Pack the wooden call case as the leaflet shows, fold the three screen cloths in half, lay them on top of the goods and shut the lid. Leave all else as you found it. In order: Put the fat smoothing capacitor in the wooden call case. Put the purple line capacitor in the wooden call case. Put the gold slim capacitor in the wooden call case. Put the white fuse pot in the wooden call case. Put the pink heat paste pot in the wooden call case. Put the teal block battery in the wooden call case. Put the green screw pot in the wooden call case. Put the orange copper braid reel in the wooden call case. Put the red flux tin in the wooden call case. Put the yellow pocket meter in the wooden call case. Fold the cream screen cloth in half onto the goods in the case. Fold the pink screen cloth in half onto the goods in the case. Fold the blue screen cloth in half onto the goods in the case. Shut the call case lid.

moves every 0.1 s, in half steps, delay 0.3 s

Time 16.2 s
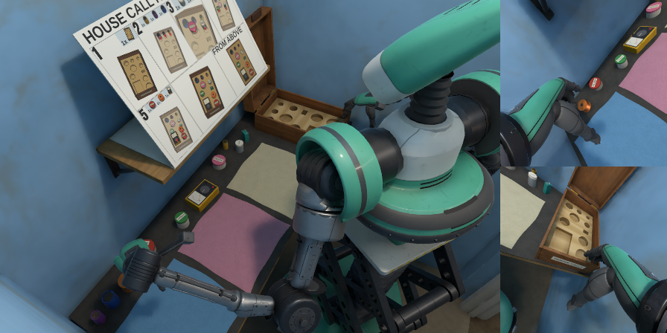C549 R590699472500600500429500571096t515488623i521606624m504606625r487607622l472604602e670692417 L433691335500600500563500423072t515512623i516395624m506456576r490460569l479462565e517685309

L487506497496498504500t500488501i500512501
L480510496495496506500t500487500i500513500
L473512495492494509500t500488500i500513500l501500500
L468516493489494512500t500498500i500503500
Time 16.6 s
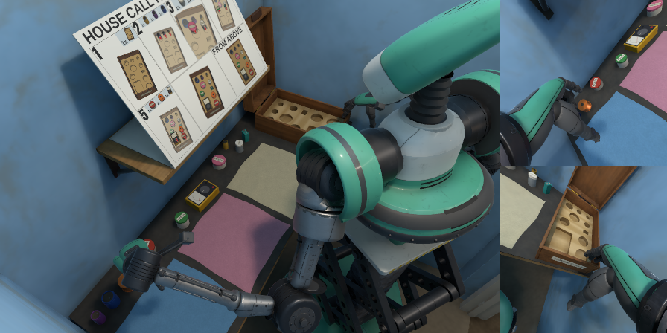C549 R590699472500600500429500571096t515488623i521606624m504606625r487607622l472604602e670692417 L432692335499600499564500423063t515507624i515401625m506456574r490460566l478461560e517685309

L464518492489494512500t500486500i500513500m500500499r500500499l501500499
L461520492487492512500t500497500i500503500m499500500r500499500
L460520491487492512500t500496500m500500501r500500501
L461520492487492515500t500501500m500500501r500500501
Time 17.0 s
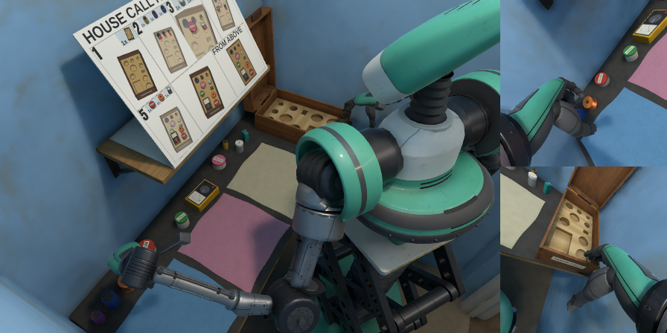C549 R590699472500600500429500571096t515488623i521606624m504606625r487607622l472604602e670692417 L427694334494600494566499425042t515493624i516415625m506456574r490460566l479461560e516685309

L461520492487492515500
L461520492488492513500l500500501
L458520493488492513500
L458520493488492513500
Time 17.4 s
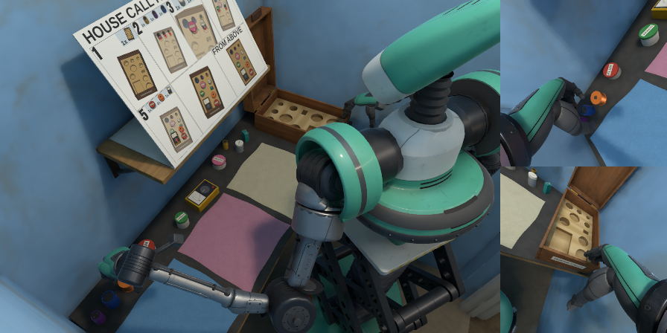C549 R590699472500600500429500571096t515488623i521606624m504606625r487607622l472604602e670692417 L418699332486598484570499429036t515488625i515419625m506456575r490460566l479461559e515685310

L461520492488494513500
L467518492489494512500
L473514495491494510500
L479512497492496509500
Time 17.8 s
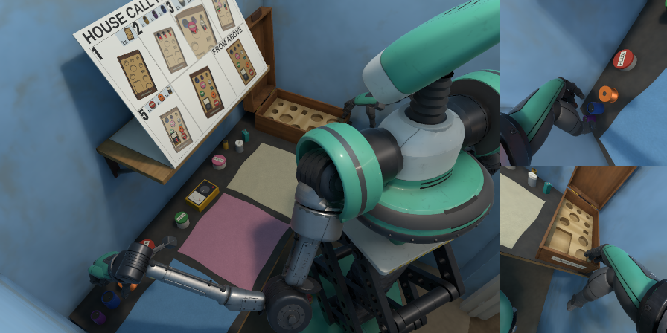C549 R590699472500600500429500571096t515488623i521606624m504606625r487607622l472604602e670692417 L410702330479595475574499433035t515488625i515419625m506456575r490460567l479461560e513685311

L484508497495498506500
L489506498496498504500
hold
L497500500
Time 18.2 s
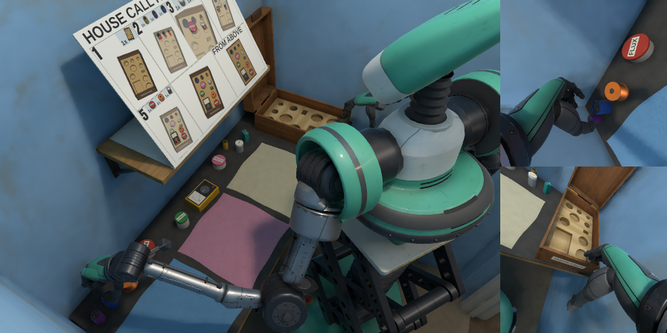C549 R590699472500600500429500571096t515488623i521606624m504606625r487607622l472604602e670692417 L403706328472590467577500436035t515488625i515419625m506456575r490460567l479461560e512685312

hold
hold
hold
L500508500t500499500i500501500
L500518500t500491499i500509499m500500498r500500498l500500499
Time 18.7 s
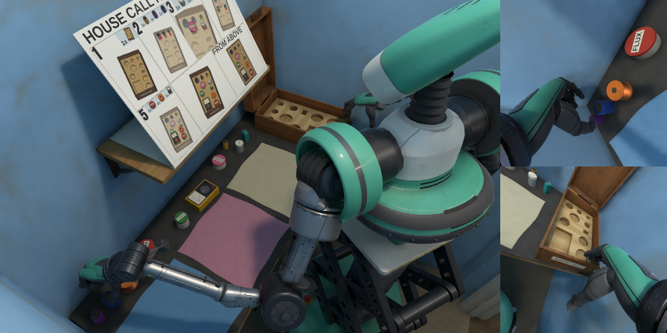C549 R590699472500600500429500571096t515488623i521606624m504606625r487607622l472604602e670692417 L401707328471589465577500437035t515488625i515419625m506456575r490460567l479461560e511686313

L500528500t500498500i500502500m500500499r500500499
L500532500t500492499i500507499
L500534500t500502500i500498500m500500501r500500501
L500532500l500500501
L500524500
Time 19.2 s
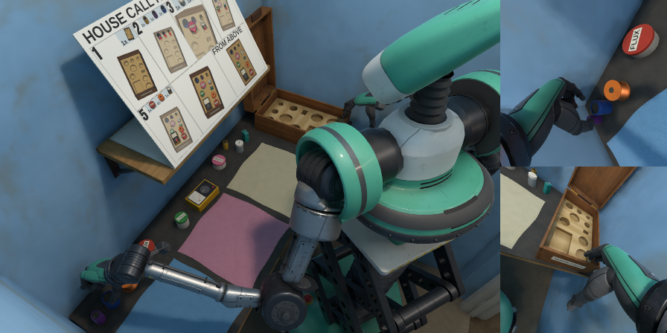C549 R590699472500600500429500571096t515488623i521606624m504606625r487607622l472604602e670692417 L401710328471589465577500437028t515483624i515424625m506456573r490460565l479461559e512686313

L501516501i500499501
hold
hold
hold
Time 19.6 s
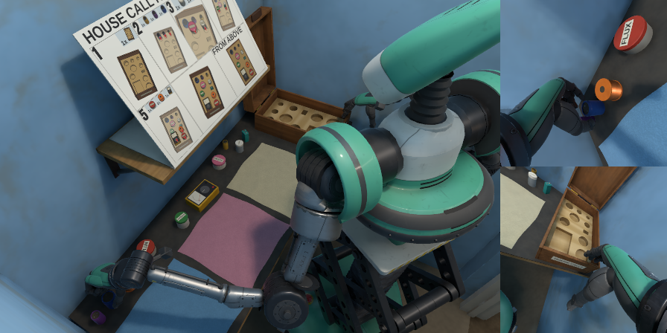C549 R590699472500600500429500571096t515488623i521606624m504606625r487607622l472604602e670692417 L401716328471589465577500437030t515484624i515422625m506456574r490460566l478461560e513687314

Lt500497500i500503500
Lt500495500i500505500
Li500505500
Lt500496500i500506500
Lt500496500i500506500
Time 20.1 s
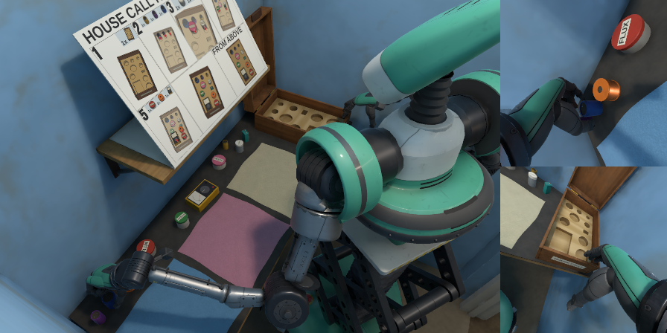C549 R590699472500600500429500571096t515488623i521606624m504606625r487607622l472604602e670692417 L401717328471589465577500437028t515483624i515424626m506456574r490460566l478461560e514688314

Li500506499
Lt500497500i500501499
Lt499500500i500502500
Lt501492498i501509498m500500499r500500498l501500499
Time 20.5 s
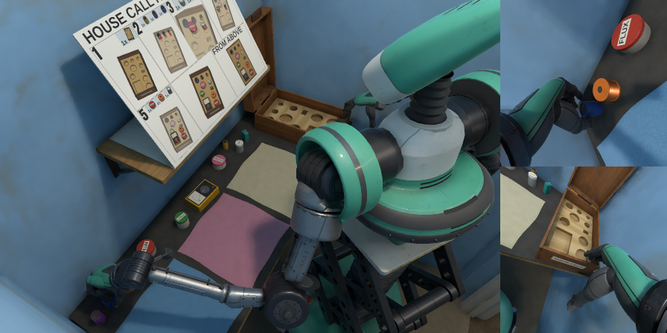C549 R590699472500600500429500571096t515488623i521606624m504606625r487607622l472604602e670692417 L401717328471589465577500437020t515478624i515430626m506456574r490460566l478461560e514688314

Lt501484496i502518495m500500497r500500497l501500497
Lt502479494i503522493
Lm500500497r500500497l501500497
Lm500500497r500500497
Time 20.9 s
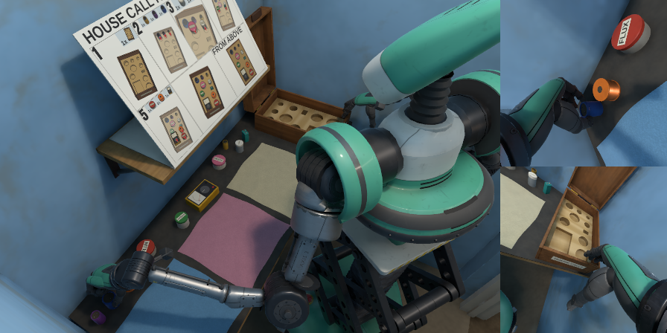C549 R590699472500600500429500571096t515488623i521606624m504606625r487607622l472604602e670692417 L401717328471589465577500437018t515477624i516432625m506456574r490460565l479461559e514688314

Li502520494m500500497r500500497l500500498
Lm500500497r500500497l500500498
L500496500
L500482500m500500497r500499497l500499498
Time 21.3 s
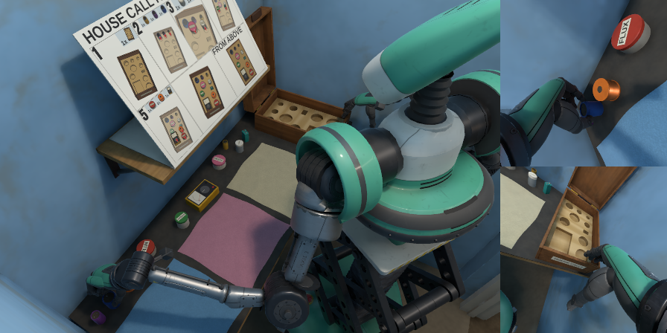C549 R590699472500600500429500571096t515488623i521606624m504606625r487607622l472604602e670692417 L401717328471589465577500437017t515476624i516433625m506456570r490460562l479461556e514688314

L500464500
L503444505m500500497r500499498l500499498
L511434518500502500500
L532448545500506500500m500499498r500499499l500499498
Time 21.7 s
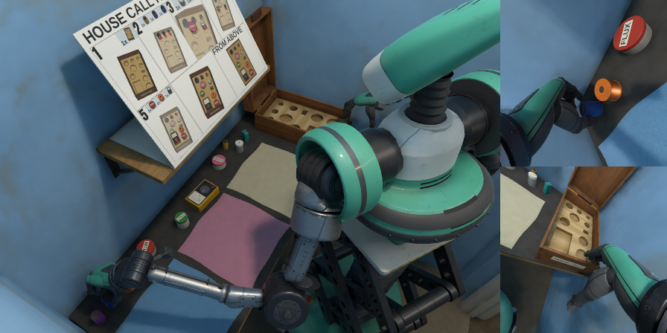C549 R590699472500600500429500571096t515488623i521606624m504606625r487607622l472604602e670692417 L401716328471589465577500437017t515476624i515432625m506456567r490460559l479460554e513687314

L552472573499510499500
L563490588499512499500
L565496593500512500500r499499499
L565500593501512499500
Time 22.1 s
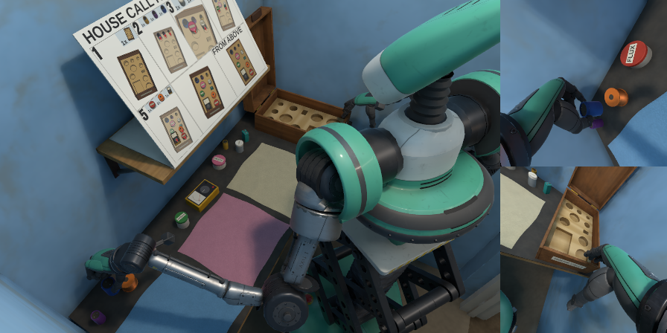C549 R590699472500600500429500571096t515488623i521606624m504606625r487607622l472604602e670692417 L404705332470589466576501435017t515476624i515432625m506456564r490459557l478459552e513686313

L565502593501512499500
L562500593500512500500
L562500593500512500500
L562500593501512499500
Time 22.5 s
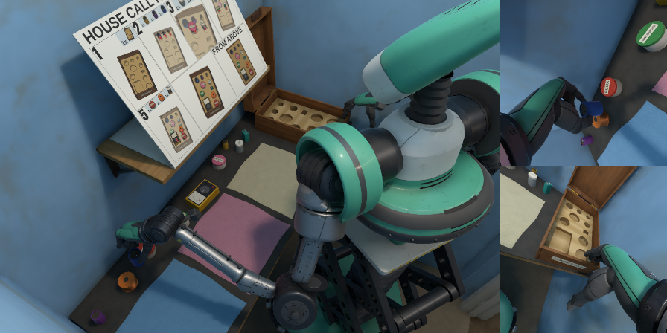C549 R590699472500600500429500571096t515488623i521606624m504606625r487607622l472604602e670692417 L419704354467589468569500428017t515476624i515432625m506455563r490458556l478458551e519689314

L562500593501510499500
L561498594500510500500
L559500596500510500500
L559500596501512499500
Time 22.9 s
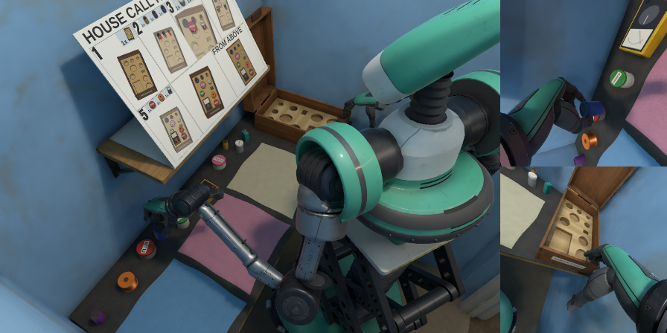C549 R590699472500600500429500571096t515488623i521606624m504606625r487607622l472604602e670692417 L430704371465589471564500423017t515476624i515432625m506455563r490458556l478458551e522692317

L558500597501512499500
L559498596501510499500e482518548
L559498596500510500500e483518555
L558500597500510500500
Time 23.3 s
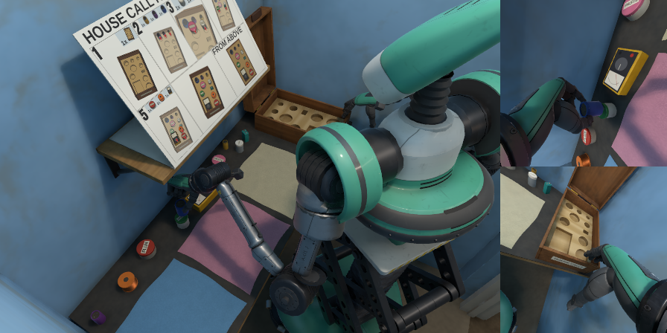C549 R590699472500600500429500571096t515488623i521606624m504606625r487607622l472604602e670692417 L443704391462589474558500419017t515476624i515432625m506455563r490458556l478458551e520694323

L558500597501510499500
L561498594501510499500
L563494591501512499500
L566490588500512500500
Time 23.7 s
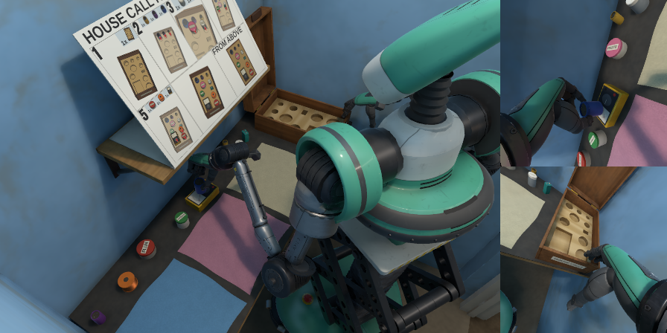C549 R590699472500600500429500571096t515488623i521606624m504606625r487607622l472604602e670692417 L455704411460589476552500415017t515476624i515432625m506455563r490458556l478458551e516698334

L570486587500512500500
L574482582501512499500
L578478578501512499500
L581476575501512499500
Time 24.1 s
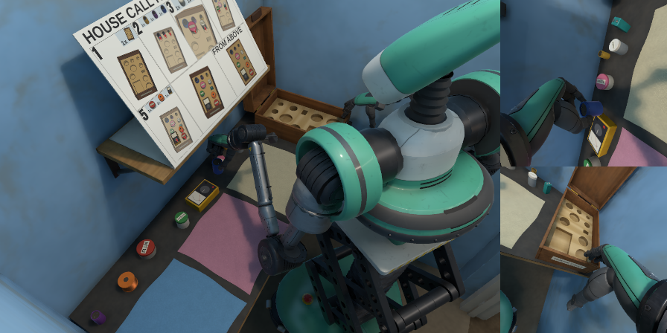C549 R590699472500600500429500571096t515488623i521606624m504606625r487607622l472604602e670692417 L469702433459589479544500410017t515476624i515432625m506455563r490458556l478458551e513700347

L582474576501514499500e490488571
L581474575500514500500e484482572
L578474575500512500500e476474575
L576478581501510499500e473466578
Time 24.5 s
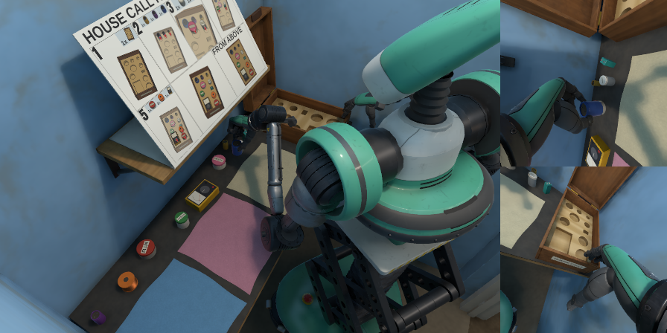C549 R590699472500600500429500571096t515488623i521606624m504606625r487607622l472604602e670692417 L486698450458589483537500407017t515476624i515432625m506455563r490458556l478458551e514700363

L567484587501510499500e475460582
L557492596501508499500e477452584
L544500601501506499500e489450581
L530504602e511456574
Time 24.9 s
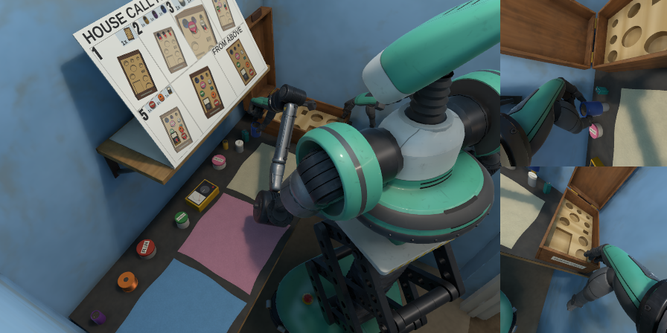C549 R590699472500600500429500571096t515488623i521606624m504606625r487607622l472604602e670692417 L502693466456589487529500404017t515476624i515432625m506455563r490458556l478458551e510695379

L523510595e528464565
L519510581
L514508566
L507506546t500481495r500499500
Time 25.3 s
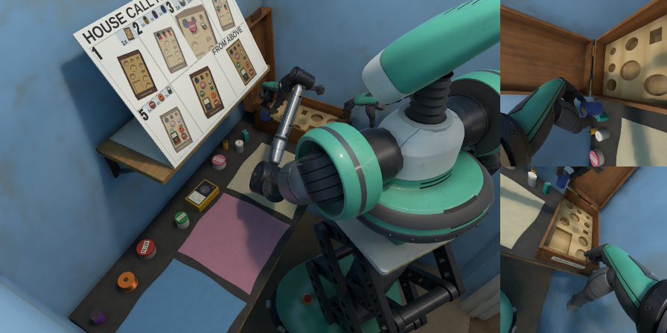C549 R590699472500600500429500571096t515488623i521606624m504606625r487607622l472604602e670692417 L510693487455589488526500403017t515476624i515432625m506455563r490458556l478458551e508685396

L503504530
L502502513
hold
hold
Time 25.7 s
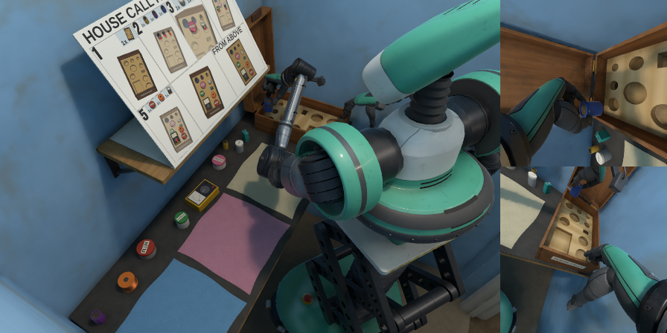C549 R590699472500600500429500571096t515488623i521606624m504606625r487607622l472604602e670692417 L512695499455589488526500403017t515476624i515432625m506455563r490457556l478458551e514679405

L499508501
L499516501
L501524501499500499500
L501528501
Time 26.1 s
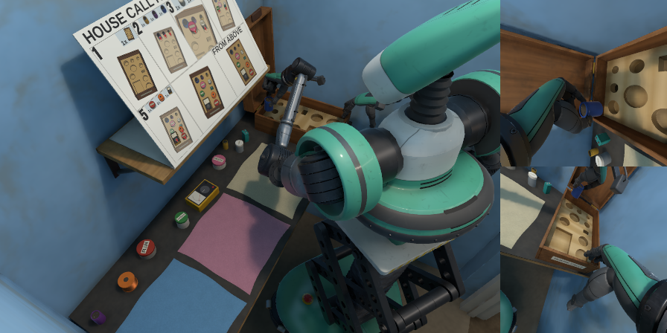C549 R590699472500600500429500571096t515488623i521606624m504606625r487607622l472604602e670692417 L513695500456589489525500403017t514476624i515433625m506455563r490457556l478458551e514679406

L503534503499500499500t502480495
L503536503499500499500
L503532503499500499500
L501524501499500499500
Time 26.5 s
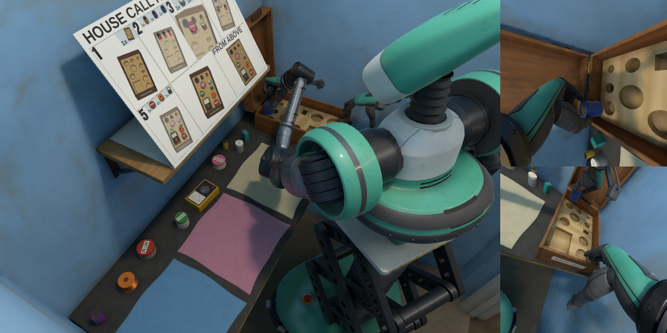C549 R590699472500600500429500571096t515488623i521606624m504606625r487607622l472604602e670692417 L513701501456589488526499403017t514476624i515433625m506455563r490457556l478458551e515680405

L501516501
L501510501
hold
hold
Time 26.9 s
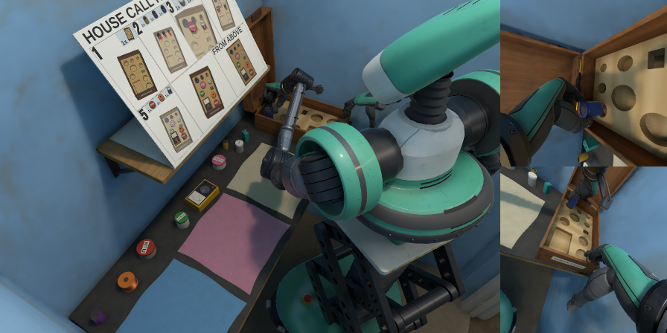C549 R590699472500600500429500571096t515488623i521606624m504606625r487607622l472604602e670692417 L513707501457589487526498403017t514476624i515433625m506455563r490457556l478458551e516681405

hold
L500500497
L498502496
L500504494t503480495
hold
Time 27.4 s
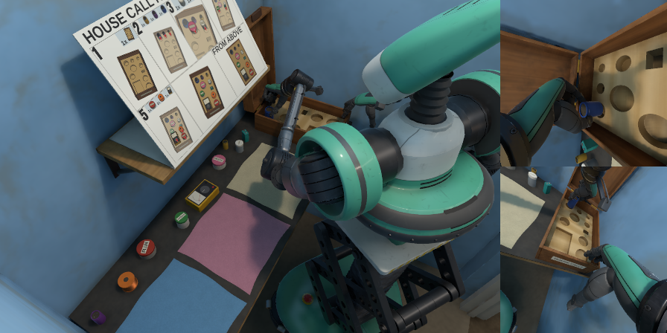C549 R590699472500600500429500571096t515488623i521606624m504606625r487607622l472604602e670692417 L513708502457589487526498403017t514476624i515433625m506455563r490457556l478458551e516681405

L500500497
hold
hold
hold
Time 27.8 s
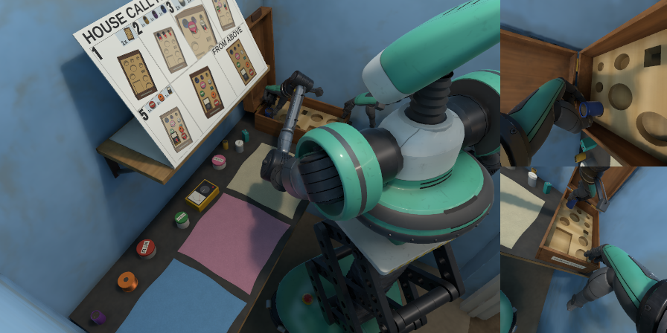C549 R590699472500600500429500571096t515488623i521606624m504606625r487607622l472604602e670692417 L513709501457589487526498403017t515476624i515433625m506455563r490457556l478458551e516682404

L501500499
hold
L500502497
L499504499
L500508500
L500510500
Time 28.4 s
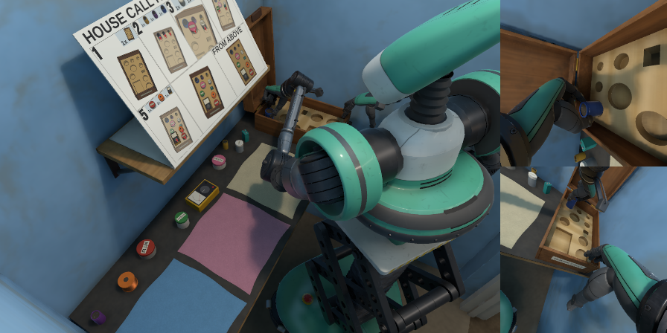C549 R590699472500600500429500571096t515488623i521606624m504606625r487607622l472604602e670692417 L513709500457589487526498403017t515476624i515433625m506455563r490457556l478458551e516682404

L501510499
L500510500
L500510500
L500510500
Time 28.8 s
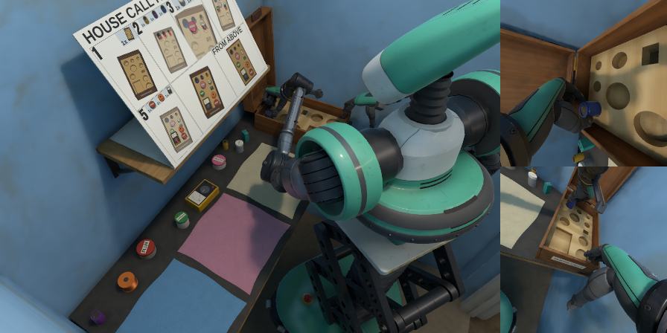C549 R590699472500600500429500571096t515488623i521606624m504606625r487607622l472604602e670692417 L513711500457589487526498403017t515476624i515433625m506455563r490457556l478458551e516682403

L501510499
L500510500
L500510500
L500508500
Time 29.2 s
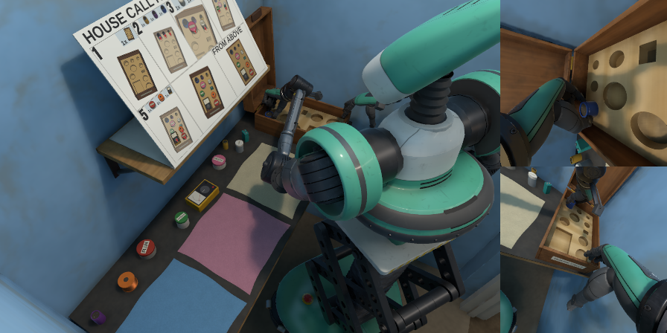C549 R590699472500600500429500571096t515488623i521606624m504606625r487607622l472604602e670692417 L513713500457589487526498403017t515476624i515433625m506455563r490457556l478458551e516683403

L501506499
hold
L499500499
hold
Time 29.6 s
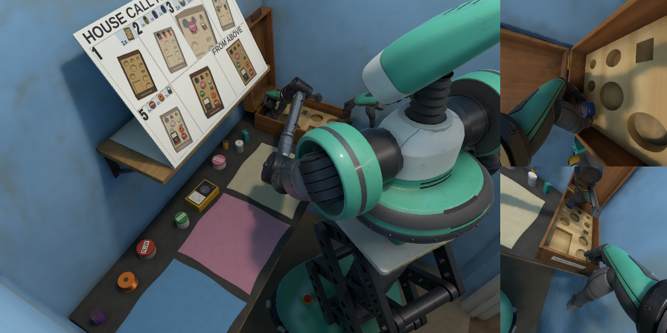C549 R590699472500600500429500571096t515488623i521606624m504606625r487607622l472604602e670692417 L513715500457589487525498403017t515476624i515433625m506455563r490457556l478458551e516683402

hold
L500500500
Lt501485496i502515496
Lt501495499i501505499
Lt500501500i500499500
Lt500501500
Lt500501500i500498500
Lt500502500i500498500
Lt500503500i500495500
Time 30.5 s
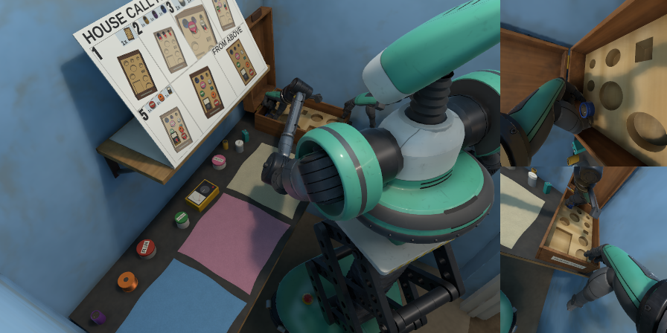C549 R590699472500600500429500571096t515488623i521606624m504606625r487607622l472604602e670692417 L513715500457589487526498403020t515478624i515431625m506455563r490457556l478458551e517683402

Lt500503500i500495500
Lt500501500
Li500497500
hold
